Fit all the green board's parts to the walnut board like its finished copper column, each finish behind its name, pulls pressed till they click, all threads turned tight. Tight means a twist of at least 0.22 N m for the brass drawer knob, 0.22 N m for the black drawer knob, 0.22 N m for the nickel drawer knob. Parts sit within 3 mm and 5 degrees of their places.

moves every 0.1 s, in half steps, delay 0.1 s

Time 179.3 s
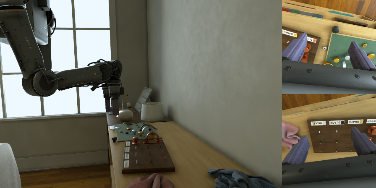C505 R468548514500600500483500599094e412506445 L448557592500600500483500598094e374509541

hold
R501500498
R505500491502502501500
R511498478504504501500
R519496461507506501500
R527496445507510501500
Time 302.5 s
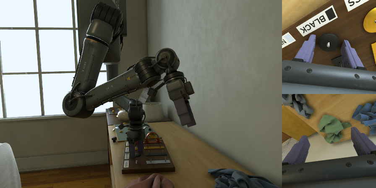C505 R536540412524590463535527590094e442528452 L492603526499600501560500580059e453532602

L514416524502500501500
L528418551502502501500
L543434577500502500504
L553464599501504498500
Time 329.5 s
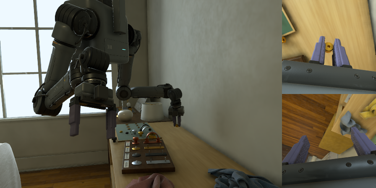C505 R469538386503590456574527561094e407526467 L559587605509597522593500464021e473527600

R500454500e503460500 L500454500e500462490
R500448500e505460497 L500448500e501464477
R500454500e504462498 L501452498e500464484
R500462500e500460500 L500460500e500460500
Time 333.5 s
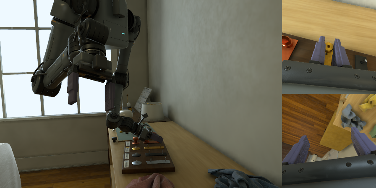C505 R469520386503590456574527561094e407507468 L528595551588546512513499401021e468510591

L500500500500500503500
L499506502501500506500
L500512500498500506500e492498506
L500512500e487498500
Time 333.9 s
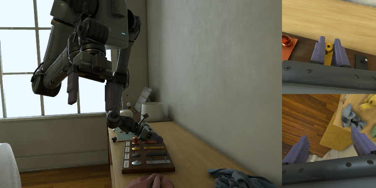C505 R469520386503590456574527561094e407508467 L528596552587548511514499401021e467509592

L499510502e491498492
L500510500e492498488
L500512500e492500488
L500512500e492500488
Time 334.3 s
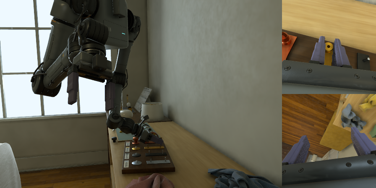C505 R469520386503590456574527561094e407508468 L528599552587549511514499401021e465509590

L500510500e493500489
L500510500
L500512500
L500512500
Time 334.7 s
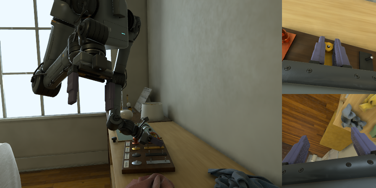C505 R469520386503590456574527561094e407508467 L528601552587549511513499401021e465509587

L500508500
L500504500
hold
L500502500500500503500
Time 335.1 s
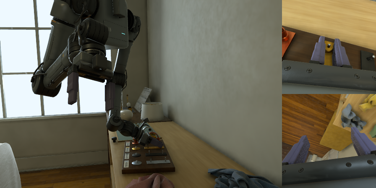C505 R469520386503590456574527561094e407508467 L528602552587548511514499401021e465509586

hold
hold
L500502500500500500514
hold
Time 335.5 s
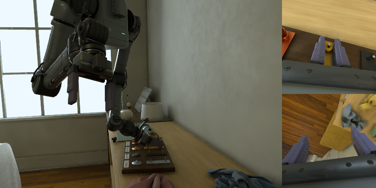C505 R469520386503590456574527561094e407508467 L528602552586549512514499401021e465509587

hold
hold
hold
hold
hold
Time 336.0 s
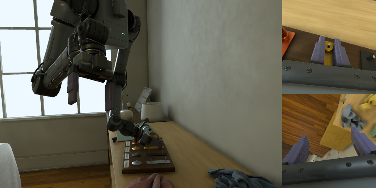C505 R469520386503590456574527561094e407508467 L528602551586549512514499401034e465509586

hold
hold
hold
L499486502
L497468500
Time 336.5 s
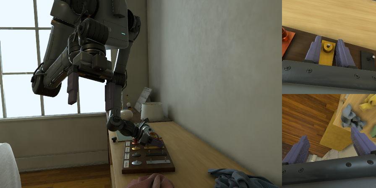C505 R469520386503590456574527561094e407508467 L528601551586549512514499401035e465509588

L499448502e477486543
L500432500e462478546
L500430500e461478541
L502438501e473482532
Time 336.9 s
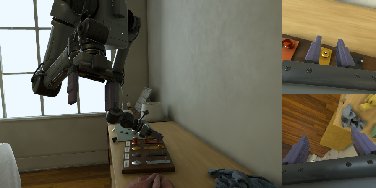C505 R469520386503590456574527561094e408508468 L527587552586550512514499401035e458505598

L503456500e482486522
L502472501e485490511
L500486500
hold
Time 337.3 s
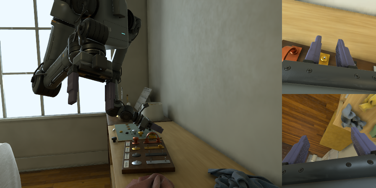C505 R469520386503590456574527561094e407508467 L528580552586550512514499401035e455503601

hold
hold
B500500501
B500500508
B500500521
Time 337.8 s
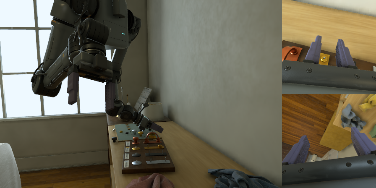C505 R471520387504590456574527562094e408508467 L528580552586549512515499401035e454503601

B500500535
B500500548
B500500558
B500500566
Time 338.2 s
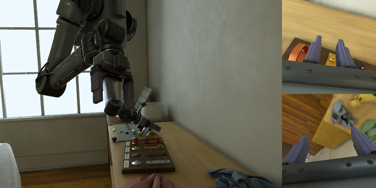C505 R490520390510590457564527572094e417508461 L523580562584549524528499404035e444503600

B500500570
B500500571
B500500569
B500500563
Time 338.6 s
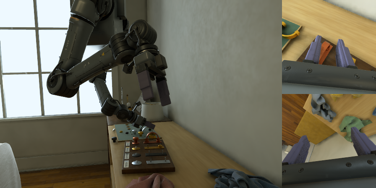C505 R519520401519590460547528584094e432508454 L514580577576549542548499413035e428503596

B500500555
B500500544
B500500532
B500500518
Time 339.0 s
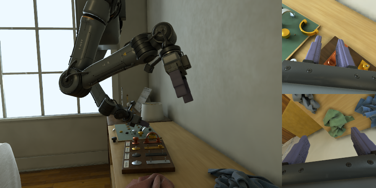C505 R536520412524590463535528590094e442508452 L506580585570549552560499420035e418503592

hold
hold
hold
hold
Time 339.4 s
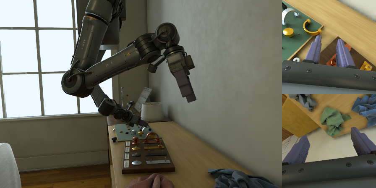C505 R537520413525590463534527590094e443508452 L505580585569549553561499421035e418503591

hold
L502502517500502503503
L501502540499504504500
L499504567498508509500
L497506588497510513500
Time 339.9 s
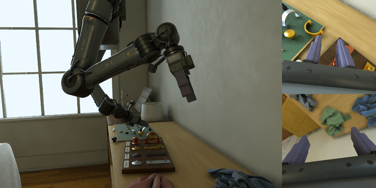C505 R537520413525590463534527590094e443508452 L506581591569551551559500420035e416501600

L492508605496512515500
L486508611496514515500
L478508612494516516500
L469510609494516516500
